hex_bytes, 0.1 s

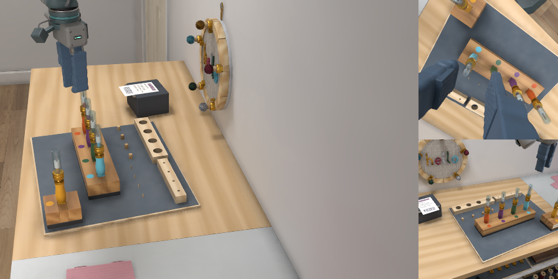R -296 515 1121, 1 100 0, -60 0 80, 35. Base. Camera 822, 2 51 86, 100 -4 0

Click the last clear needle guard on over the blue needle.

8198108048008008009B3800800800
